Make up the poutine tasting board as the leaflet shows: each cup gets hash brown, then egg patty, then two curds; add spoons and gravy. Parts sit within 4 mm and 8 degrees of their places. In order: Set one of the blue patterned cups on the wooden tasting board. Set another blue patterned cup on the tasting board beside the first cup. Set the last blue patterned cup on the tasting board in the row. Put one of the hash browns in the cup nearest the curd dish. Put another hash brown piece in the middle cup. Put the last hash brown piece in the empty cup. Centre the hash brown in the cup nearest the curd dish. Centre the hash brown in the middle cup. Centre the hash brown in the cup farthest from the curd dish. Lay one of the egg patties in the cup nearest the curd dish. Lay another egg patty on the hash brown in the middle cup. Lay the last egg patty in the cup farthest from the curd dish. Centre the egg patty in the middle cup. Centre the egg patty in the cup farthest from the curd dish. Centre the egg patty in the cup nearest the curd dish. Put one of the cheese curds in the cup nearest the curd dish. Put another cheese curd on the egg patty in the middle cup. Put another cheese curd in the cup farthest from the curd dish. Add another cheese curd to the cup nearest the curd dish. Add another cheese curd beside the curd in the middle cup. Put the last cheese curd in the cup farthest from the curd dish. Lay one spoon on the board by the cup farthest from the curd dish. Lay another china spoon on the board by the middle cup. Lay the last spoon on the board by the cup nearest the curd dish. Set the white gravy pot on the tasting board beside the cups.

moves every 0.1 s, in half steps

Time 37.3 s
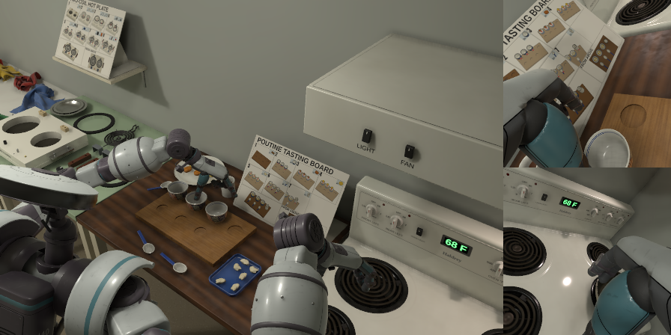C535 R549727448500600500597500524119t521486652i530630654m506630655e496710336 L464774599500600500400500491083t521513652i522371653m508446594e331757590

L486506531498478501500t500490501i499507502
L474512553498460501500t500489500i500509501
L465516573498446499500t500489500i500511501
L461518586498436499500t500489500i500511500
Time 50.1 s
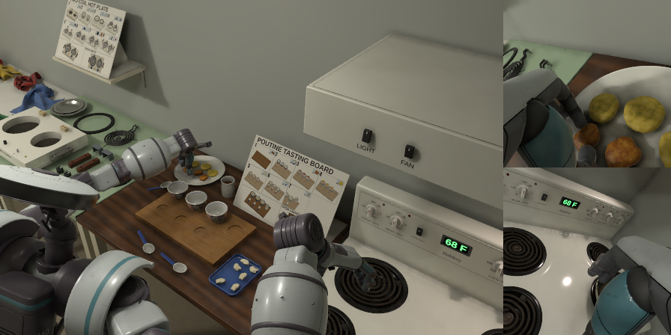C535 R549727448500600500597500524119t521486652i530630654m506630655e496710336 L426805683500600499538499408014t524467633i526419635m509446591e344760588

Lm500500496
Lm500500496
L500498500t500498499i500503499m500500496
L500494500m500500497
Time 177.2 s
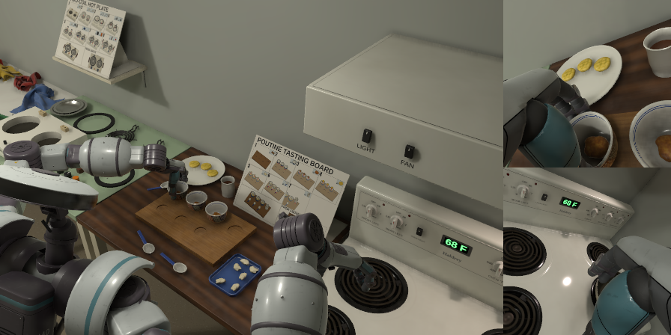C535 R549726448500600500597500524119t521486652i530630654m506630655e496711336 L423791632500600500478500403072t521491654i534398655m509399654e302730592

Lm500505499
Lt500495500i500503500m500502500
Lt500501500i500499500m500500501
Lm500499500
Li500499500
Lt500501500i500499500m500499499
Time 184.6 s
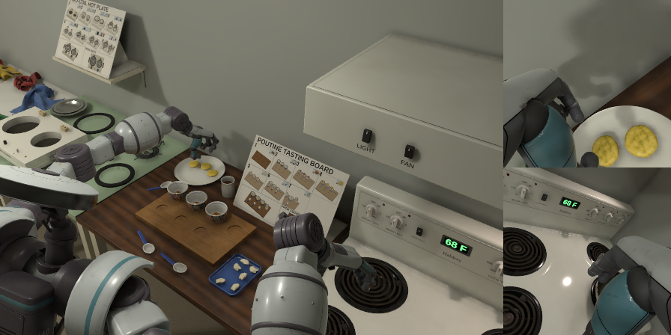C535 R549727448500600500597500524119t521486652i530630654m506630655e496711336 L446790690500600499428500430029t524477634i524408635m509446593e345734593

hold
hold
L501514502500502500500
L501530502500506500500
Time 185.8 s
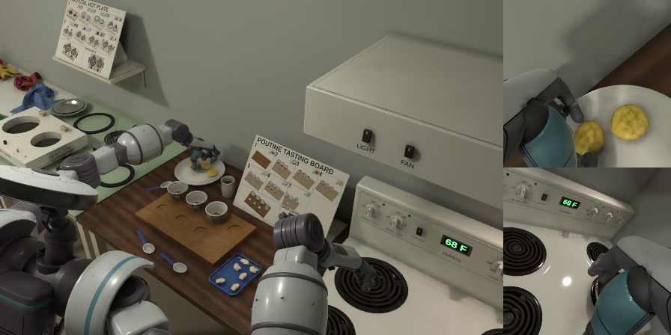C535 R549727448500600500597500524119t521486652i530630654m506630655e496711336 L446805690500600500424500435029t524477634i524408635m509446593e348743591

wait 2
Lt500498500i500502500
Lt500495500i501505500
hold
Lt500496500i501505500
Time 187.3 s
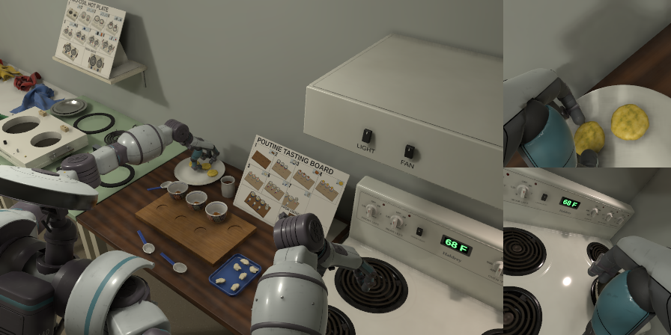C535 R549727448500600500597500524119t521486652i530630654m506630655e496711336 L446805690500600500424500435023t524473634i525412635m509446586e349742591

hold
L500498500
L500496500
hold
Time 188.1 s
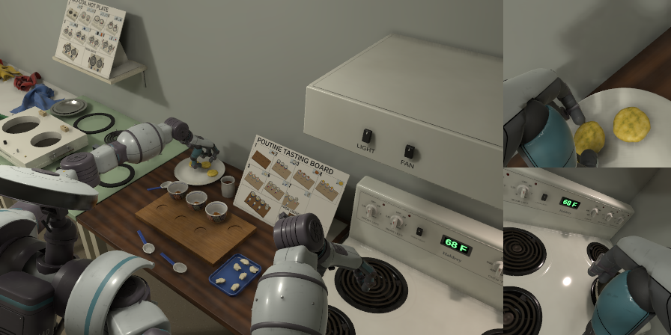C535 R549727448500600500597500524119t521486652i530630654m506630655e496711336 L446802690500600500424500435023t524473634i525412636m509446584e348742592

L503466497e491476505
L503450489
L507448458
L512450426
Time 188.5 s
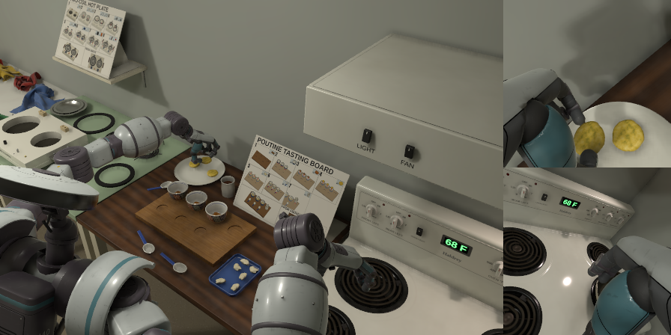C535 R549727448500600500597500524119t521486652i530630654m506630655e496711336 L447792684500600500424500435023t524473634i525412636m509446584e343736593

L516464397
L520478382e433482505
L522486377e447482503
L524486376e459484502
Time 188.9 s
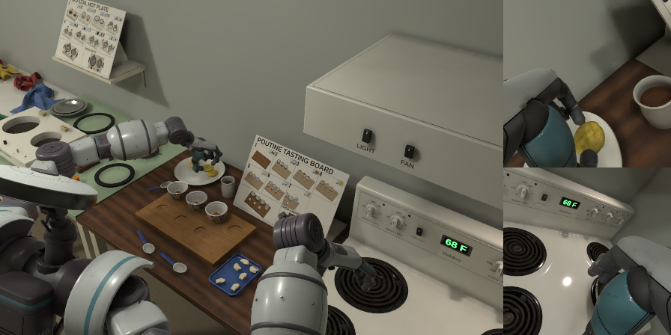C535 R549726448500600500597500524119t521486652i530630654m506630655e496711336 L451787659500600501424501435023t524473634i525412636m509446584e328732595

L524490374e469492501
L524486374e482492501
L522486377e490492501
L522486375e496490501
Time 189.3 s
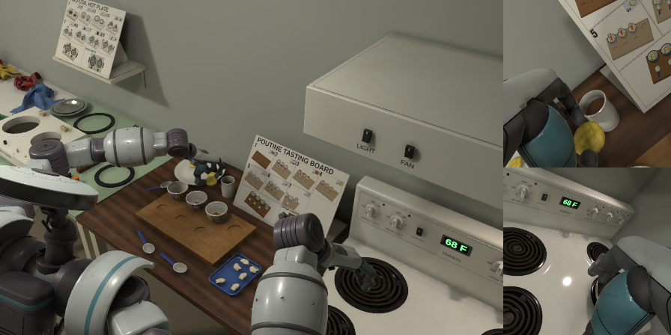C535 R549726448500600500597500524119t521486652i530630654m506630655e496711336 L456785633500600501424501435023t524473634i525412636m509446584e323731595

L524486374e504490501
L524486376e513492500
L523488385e519494501
L519490401498498501500e521496500
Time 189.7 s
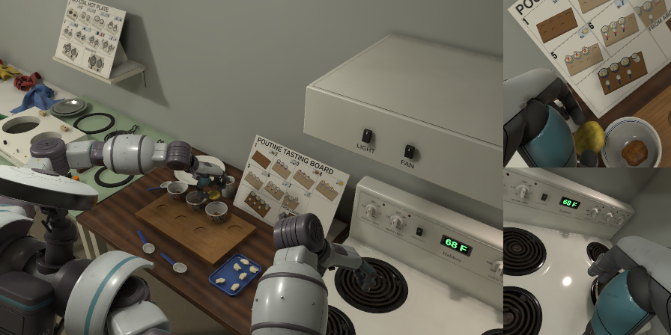C535 R549727448500600500597500524119t521486652i530630654m506630655e496711336 L460782608500600501424501435023t524473634i525412636m509446584e324729595

L514492425e519496501
L509494452
L504500478
hold
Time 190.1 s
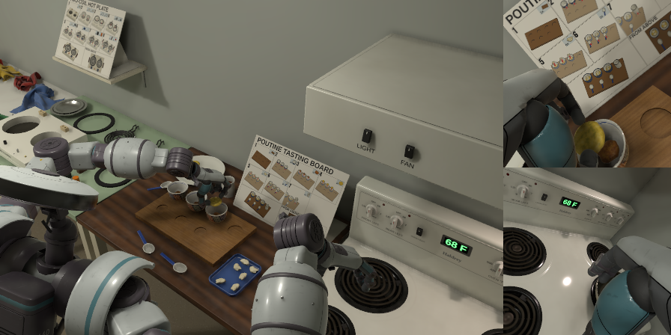C535 R549726448500600500597500524119t521486652i530630654m506630655e496711336 L462781599500600501425501434023t524473634i525412636m509446584e327728595

L500500500498502501500
hold
hold
L502512499
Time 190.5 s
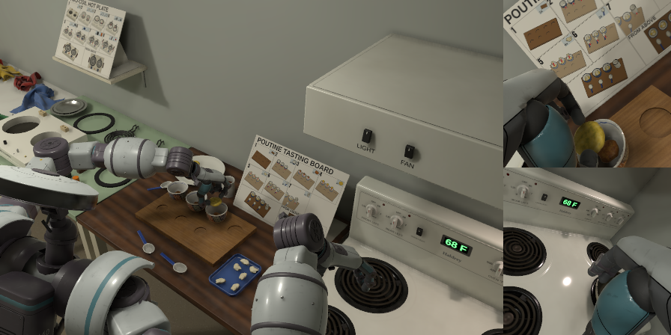C535 R549726448500600500597500524119t521486652i530630654m506630655e496711336 L462781599500600500424500435023t524473634i525412636m509446584e327728595

L502526501
L503530503
L503526503
L500520500
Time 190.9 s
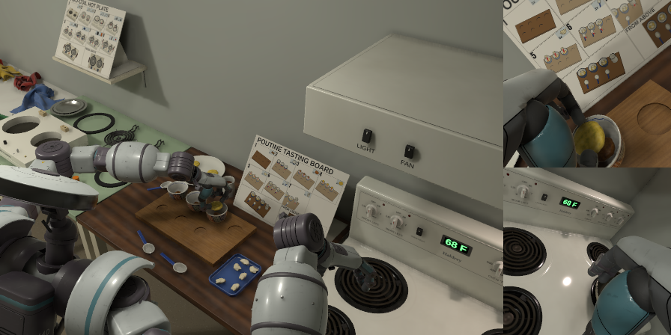C535 R549727448500600500597500524119t521486652i530630654m506630655e496711336 L463787599500600500424500435023t524473634i525412636m509446584e327732595

L500516500
L500508500
L500504500
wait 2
Lt500499499i500502499
Lt499500500i500501500
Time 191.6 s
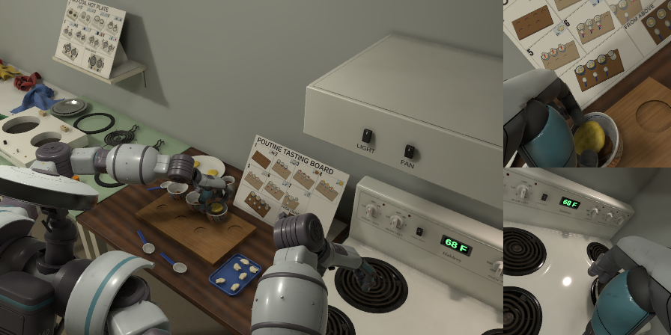C535 R549727448500600500597500524119t521486652i530630654m506630655e496711336 L463789599500600500424500435023t524473634i525412636m509446584e327733595

Lt500501500i500499500
hold
Lt501502500i500498500
Lt500503500i499496500m500500504
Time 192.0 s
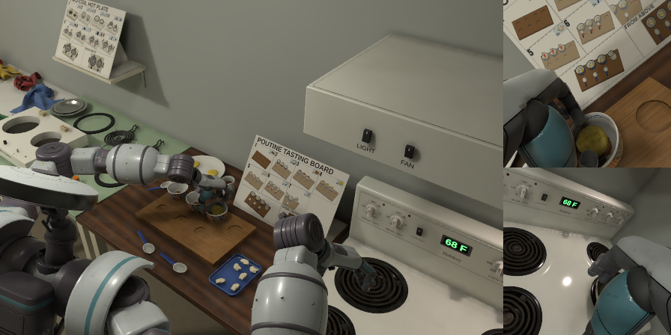C535 R549727448500600500597500524119t521486652i530630654m506630655e496711336 L463789599500600500424500435025t524474634i525411636m509446584e327733595

Lt500502500m500500506
Lm500500507
Lm500500505
Li500500499
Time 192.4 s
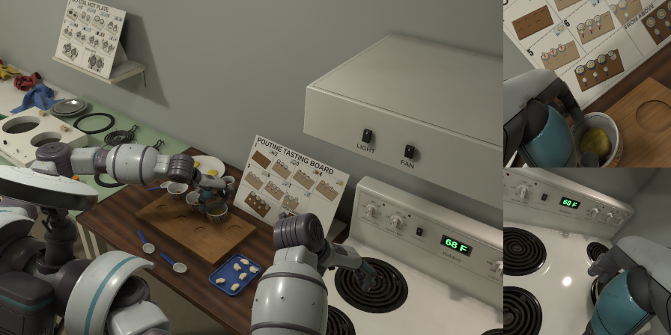C535 R549727448500600500597500524119t521486652i530630654m506630655e496711336 L463789599500600500424500435029t524476634i524408636m509446591e327733595

hold
hold
L500498500m500500501
L500496500
L500484500e502484501
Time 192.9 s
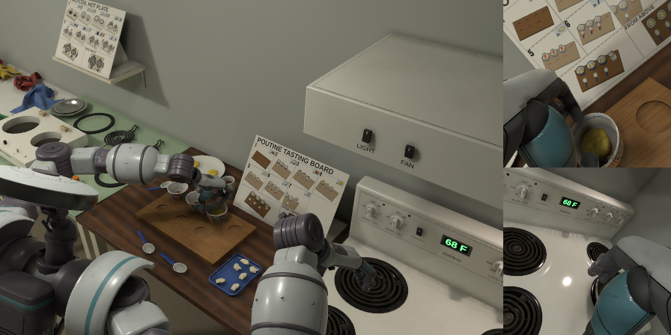C535 R549727448500600500597500524119t521486652i530630654m506630655e496711336 L463788599500600500424500435028t524476634i524408635m509446593e327733595

L500464500
L498448509
L492442523
L483454551
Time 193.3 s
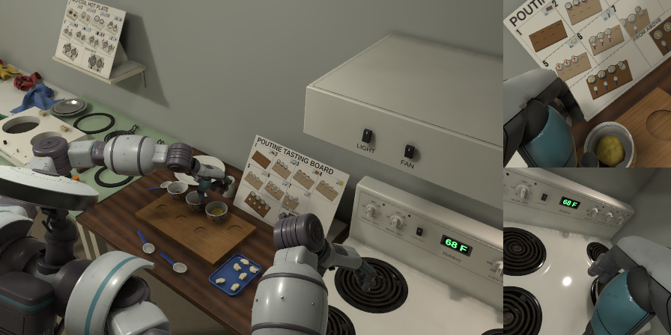C535 R549727448500600500597500524119t521486652i530630654m506630655e496711336 L462777603500600500424500435028t524476634i524408635m509446593e326728595

L474478583500498500500e473484500
L464504606e468496499
L462516619e470506498
L460522622e477514498
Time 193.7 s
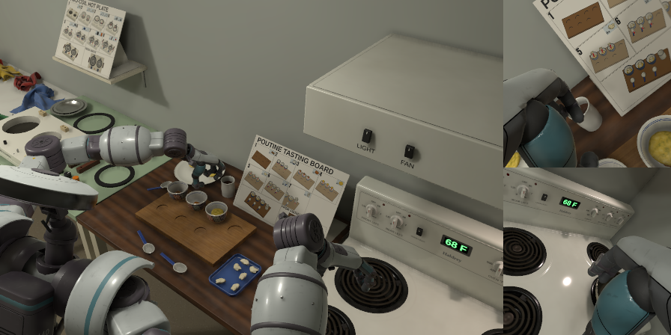C535 R549726448500600500597500524119t521486652i530630654m506630655e496711336 L454778625500600500425499434028t524476634i524408635m509446593e321726595

L460522622502498499500e479514498
L460520622502498499500e489512499
L460520622e496512499
L460522620e506514500
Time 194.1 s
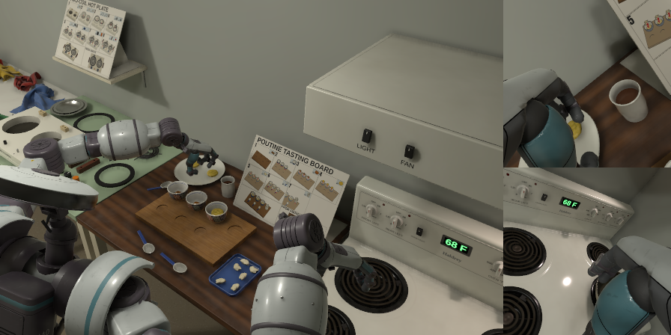C535 R549727448500600500597500524119t521486652i530630654m506630655e496711336 L446782652500600499425499434028t524476634i524408635m509446593e319729595

L460524620502498499500e513512500
L462520621
L462520621502498499500
L463520615
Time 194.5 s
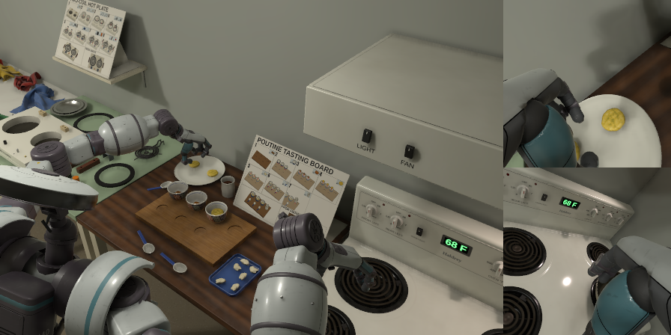C535 R549726448500600500597500524119t521486652i530630654m506630655e496711336 L437786678500600499426499433028t524476634i524408635m509446593e324732595

L466520606
L473516585502498501500
L482510559
L491506534
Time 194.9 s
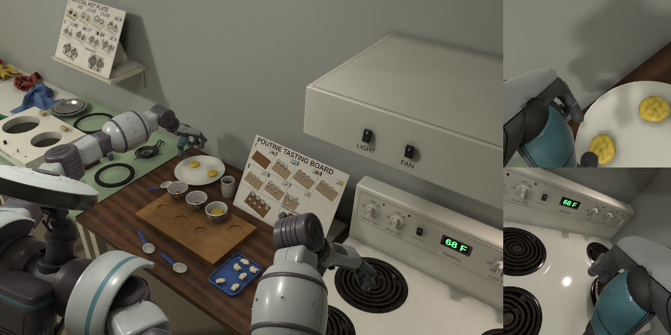C535 R549727448500600500597500524119t521486652i530630654m506630655e496711336 L432790694500600499426499433028t524476634i524408635m509446593e335735594

hold
L501498502
hold
hold
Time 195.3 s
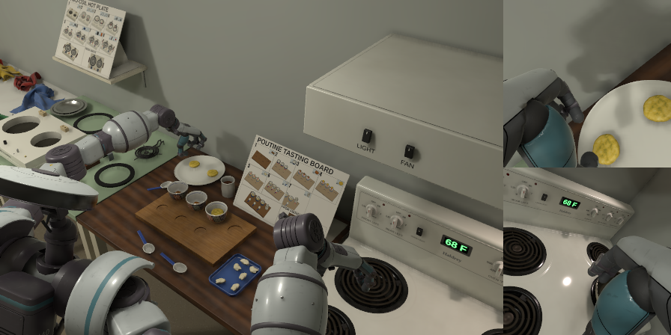C535 R549726448500600500597500524119t521486652i530630654m506630655e496711336 L431789695500600500426500433028t524476634i524408635m509446593e336735594

L502514501
L502530501
L502548501500502500500e507518496
L501556502502504499500e505522496
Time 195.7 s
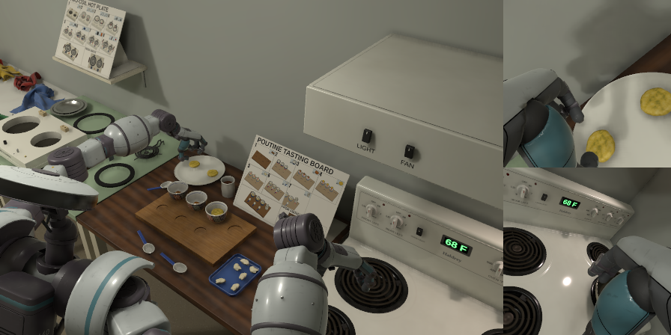C535 R549727448500600500597500524119t521486652i530630654m506630655e496711336 L432797695500600500425500433028t524476634i524408635m509446593e337737594

L502548501
L500536500
L500524500
L500518500500502500500
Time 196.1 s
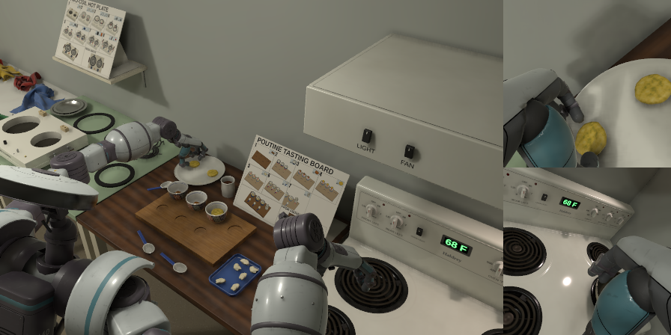C535 R549726448500600500597500524119t521486652i530630654m506630655e496711336 L432804695500600501425500434028t524476634i524408635m509446593e339741593

L502510499
hold
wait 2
Lt500497499i500503500
Lt500496499i500505500
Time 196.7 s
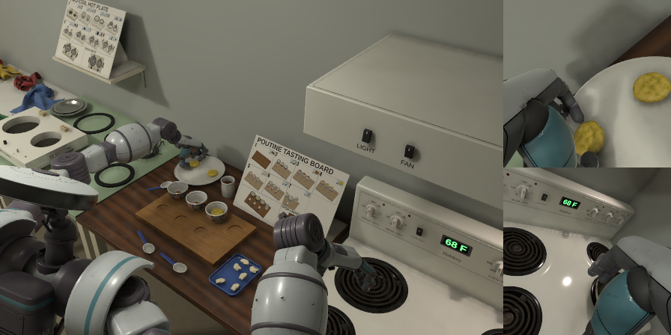C535 R549727448500600500597500524119t521486652i530630654m506630655e496711336 L432805695500600501424500435027t524475633i525409635m509446593e339742593

Lt500496500
Lt500496500i500505500
Lt500501500i500501500
Lt500498499i500502499m500500498
Lm500501496
Lt501497499i501503499
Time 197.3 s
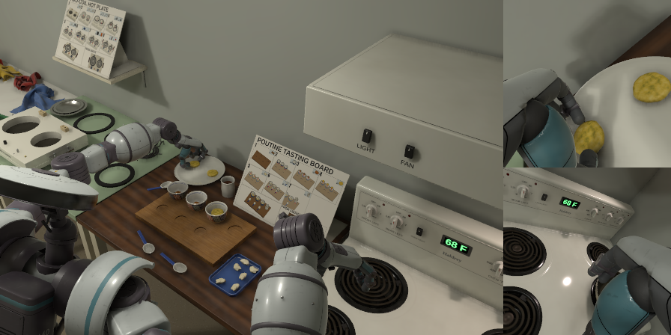C535 R549727448500600500597500524119t521486652i530630654m506630655e496711336 L432805695500600501424500435023t524473633i525412635m509447590e339742593

Lm500500496
Lm500500496
L500498500m500500496
Lm500500497
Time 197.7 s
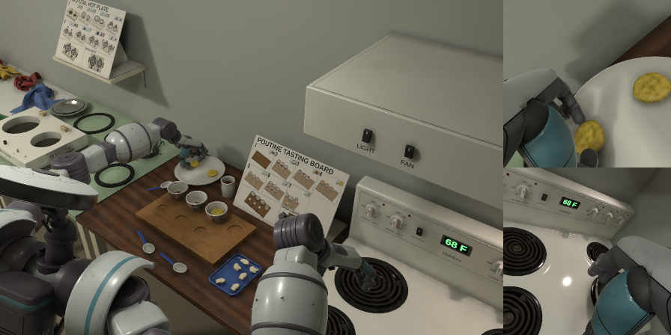C535 R549727448500600500597500524119t521486652i530630654m506630655e496711336 L432805695500600501424500435023t525473633i525411635m509447586e339742593

hold
Lm500499498
L500498500
L500496500
L500494500
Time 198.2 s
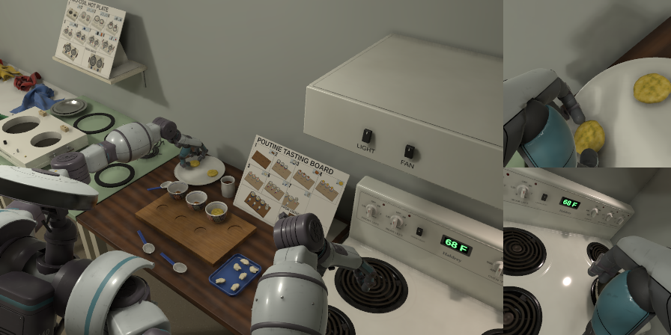C535 R549727448500600500597500524119t521486652i530630654m506630655e496711336 L432804695500600501424500435023t525473633i525411635m509446583e339742593

L500492500
L500488500
L500484500
L499474498
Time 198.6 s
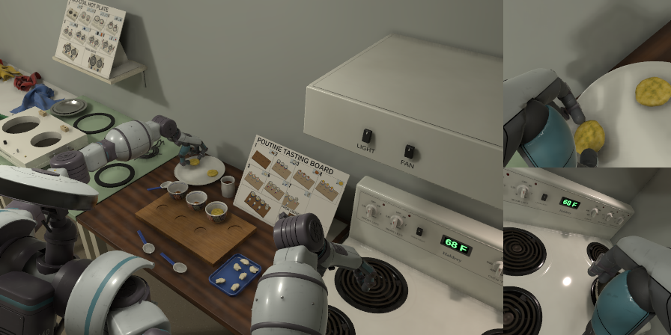C535 R549727448500600500597500524119t521486652i530630654m506630655e496711336 L432801695500600501424500435023t525473633i525411635m509446583e339741593

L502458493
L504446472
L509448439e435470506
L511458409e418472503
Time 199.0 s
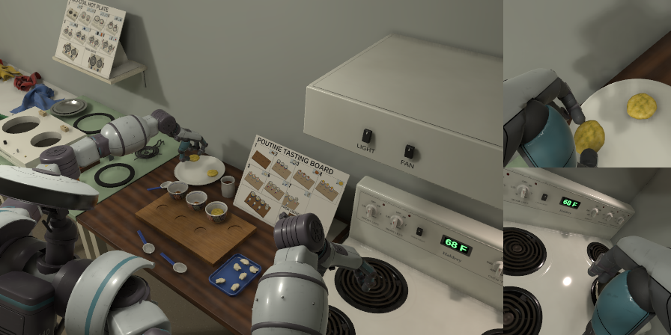C535 R549727448500600500597500524119t521486652i530630654m506630655e496711336 L433791686500600501425501434023t525473633i525411635m509446583e330736594

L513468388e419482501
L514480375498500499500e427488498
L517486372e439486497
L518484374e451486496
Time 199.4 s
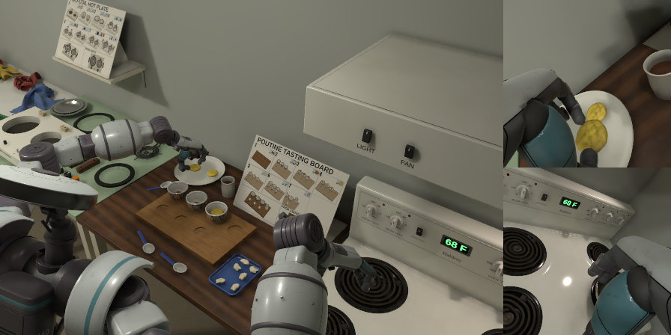C535 R549726448500600500597500524119t521486652i530630654m506630655e496711336 L437787660500600502425501434021t525471633i526414635m509446583e314732594

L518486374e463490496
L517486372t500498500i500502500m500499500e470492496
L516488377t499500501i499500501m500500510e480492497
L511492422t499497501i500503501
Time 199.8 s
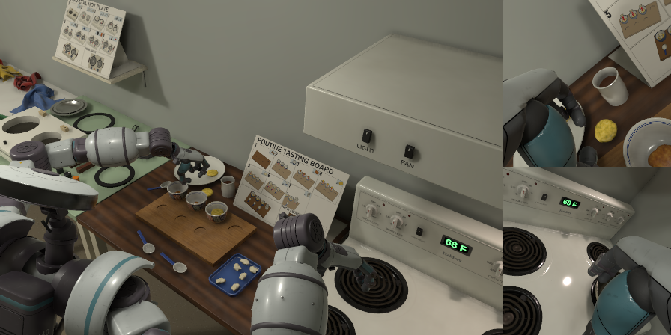C535 R549726448500600500597500524119t521486652i530630654m506630655e496711336 L440783635501600502425502434019t524470633i525415635m509446588e307730593

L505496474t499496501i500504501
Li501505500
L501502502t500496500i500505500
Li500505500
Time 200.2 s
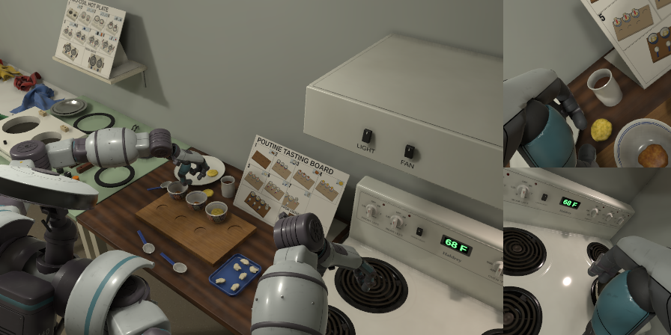C535 R549727448500600500597500524119t521486652i530630654m506630655e496711336 L440784634500600501425501434011t524465634i526421635m509446593e307730593

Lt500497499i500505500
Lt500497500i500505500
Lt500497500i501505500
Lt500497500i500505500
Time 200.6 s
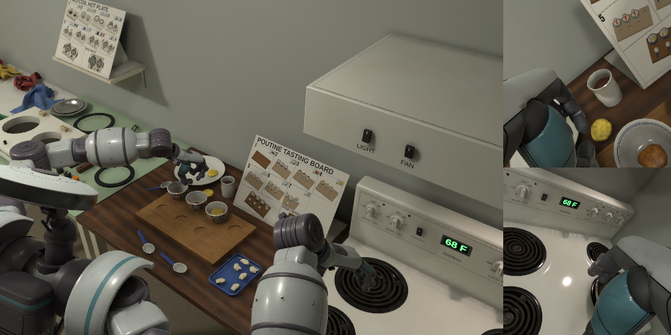C535 R549727448500600500597500524119t521486652i530630654m506630655e496711336 L440783633500600501425500434005t524462634i527427635m509446593e307730593

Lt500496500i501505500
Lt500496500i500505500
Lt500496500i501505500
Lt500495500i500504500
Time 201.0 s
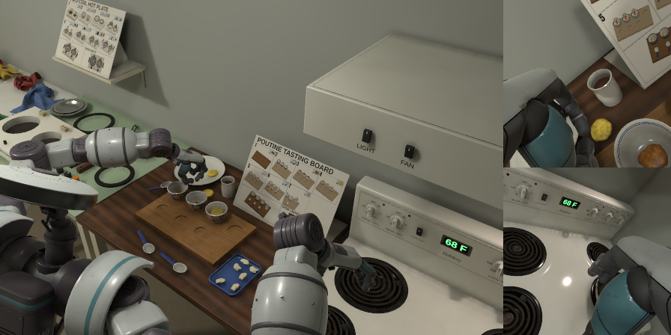C535 R549726448500600500597500524119t521486652i530630654m506630655e496711336 L440783634500600501425500434000t524458634i528433636m509446593e307730593

Lt500495500
Lt500499500i499494500
L500498500t500504500i499490500
L500492500t500509500i498487500
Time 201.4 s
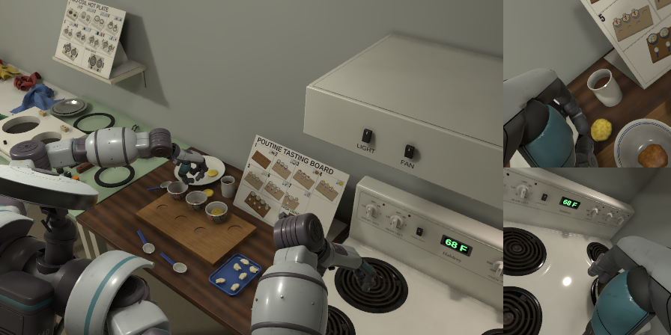C535 R549727448500600500597500524119t521486652i530630654m506630655e496711336 L440783634500600500425500434000t524457634i527427635m509446593e307730593

L500478500500498500500t500511500i498488500
L502468501500494500500t500512500i498488500
L510472507500482500500t500512500i499489500
L517490516500468500500t500511500i499490500
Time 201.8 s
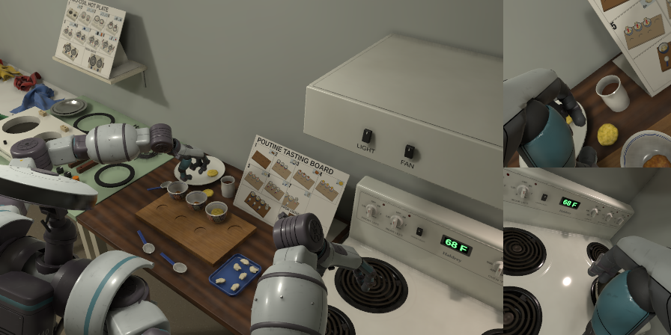C535 R549726448500600500597500524119t521486652i530630654m506630655e496711336 L441778635500600500431501427021t524471633i525413636m509446593e309728593

L526520524500450500500e554500507
L531544528500438500500e571510507
L535556527501438502500e585518505
L531552527501442502500e582520501
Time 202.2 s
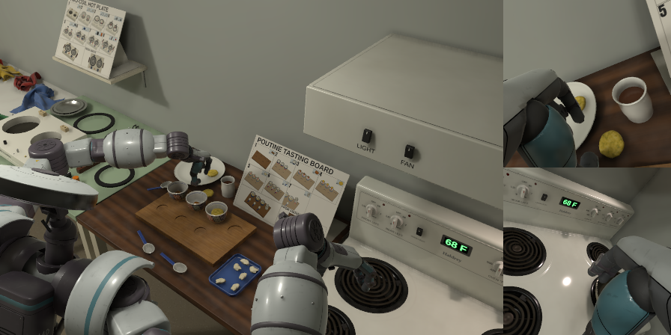C535 R549726448500600500597500524119t521486652i530630654m506630655e496711336 L448786641500600499467499405029t524476634i525408636m509446593e322730595

L522540519502456501500
L514526511502472501500
L506512505502486501500
hold
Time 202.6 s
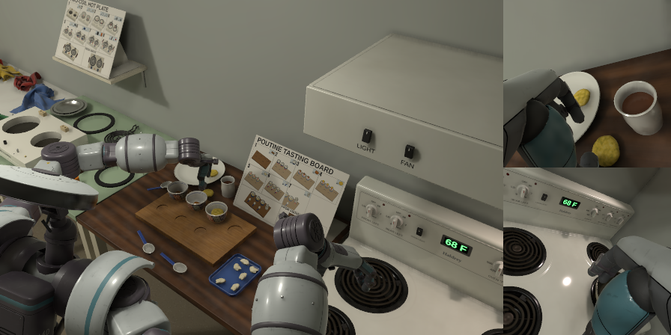C535 R549727448500600500597500524119t521486652i530630654m506630655e496711336 L450791643500600500485500401029t524476634i525408636m509446593e332733595

hold
hold
L500516500
L500534500
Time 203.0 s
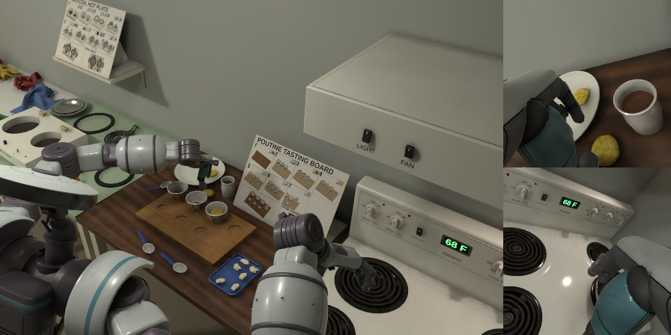C535 R549727448500600500597500524119t521486652i530630654m506630655e496711336 L450793643500600500485500401029t524476634i525408636m509446593e332733594

L500552500
L501556502e503522497
L500546500
L500530500500498500500
